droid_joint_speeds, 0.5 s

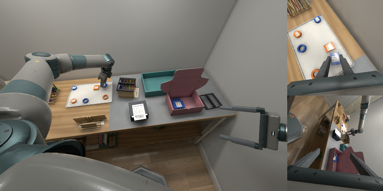R joints 11 63 -19 122 -72 57 -111, 474 -225 240, 17 84 -52, 60 33 73, 128. L joints 71 52 -97 72 -115 77 125, 629 576 47, -4 39 -92, 99 12 0, 39. Torso joints 815. Base. Head 21 51. Camera 126 28 734, 58 23 -78, 36 -93 0

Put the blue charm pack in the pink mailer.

[0.00, 0.00, 0.00, 0.00, 0.00, 0.00, 0.00, 0.00, 0.01, 0.00, 0.00, 0.01, 0.00, 0.01, 0.00, 0.73, 0.000, 0.000, 0.000, 0.000, 0.00, 0.00]
